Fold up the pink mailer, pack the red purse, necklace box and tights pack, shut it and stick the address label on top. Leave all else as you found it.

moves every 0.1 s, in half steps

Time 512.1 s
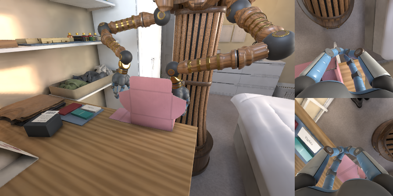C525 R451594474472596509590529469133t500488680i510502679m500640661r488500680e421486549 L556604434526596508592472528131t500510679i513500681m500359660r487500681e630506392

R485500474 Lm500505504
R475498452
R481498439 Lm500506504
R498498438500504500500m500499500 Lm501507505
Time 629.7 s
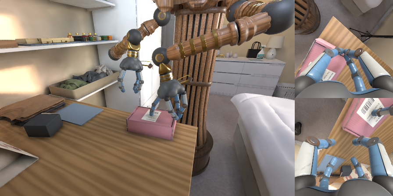C525 R477567437487597480446476419080t500450679i550500679m500550679r451500679e439529539 L539583392530594484583466456130t500510679i513499681m498361661r487500681e616482388

L496456529e459472507
L516472561m502500500e475484505
L526500559m503498498
L520514525m503497498
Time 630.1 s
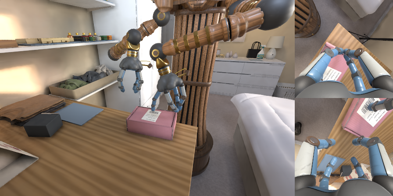C525 R477566438487597480446476419080t500450679i550500679m500550679r451500679e439530539 L542579402534592482582461458128t500510679i513499681m499363662r487500681e612479388

L513524500
L508528497
L507526498m500498499
L510532498m499496498
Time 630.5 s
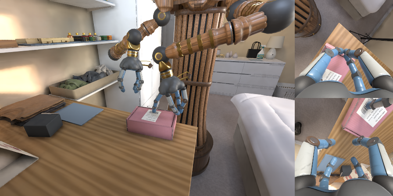C525 R477567438487597480446476419080t500450679i550500679m500550679r451500679e439529539 L543583401531594483583465457130t500510679i513499681m501361661r487500681e615481388

L510532498m499495497
Lm498495497
L500494503
L493452508m498499499e458468506
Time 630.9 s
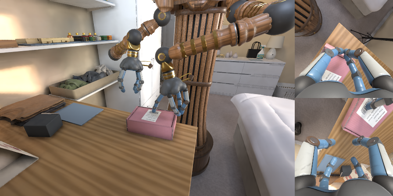C525 R477567437487597480446476419080t500450679i550500679m500550679r451500679e439530539 L544583401531594484583466457135t500510679i513499681m499356658r487500681e618483387

L504424501m499503502e477448499
L533418486m501503502e519446490
L541444483e529466491
L525476490e514484496
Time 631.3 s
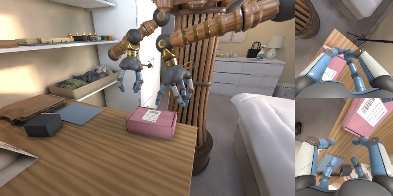C525 R477566438487597480446476419080t500450679i550500679m500550679r451500679e439530539 L548569399534592482582461457132t500510679i513499681m500359660r487500681e620473386

hold
hold
L500498503
L503498503
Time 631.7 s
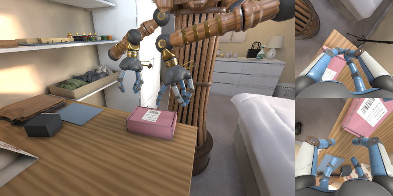C525 R477567438487597480446476419080t500450679i550500679m500550679r451500679e439529539 L548569398535592482582461458132t500510679i513499681m500359660r487500681e620472386

hold
R507496501 L507498501
R506496502
hold
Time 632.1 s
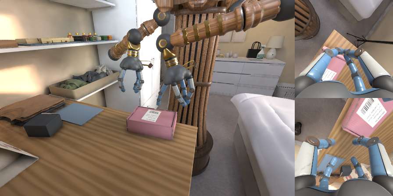C525 R478566438487597480446476419080t500450679i550500679m500550679r451500679e439529539 L549569398535592482582461458132t500510679i513499681m500359660r487500681e620472386

hold
L491518513
L480536523
L475544529
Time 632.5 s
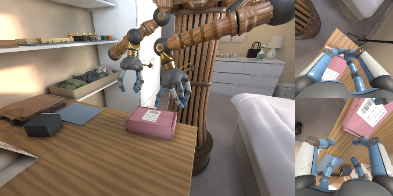C525 R477566438487597480446476419080t500450679i550500679m500550679r451500679e439529539 L546574401535592482582460458132t500510679i513499681m500359660r487500681e617475387

L478540526
L491534516e481520507
R504498501 L505528504
L510524498
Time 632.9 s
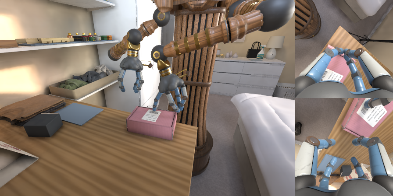C525 R477566438487597480446476419080t500450679i550500679m500550679r451500679e439530539 L544582404536592482581460458132t500510679i513499681m500359660r487500681e612480388

L510524498
L510526498m500502501
L511530496m500503502
L510526498m501504502
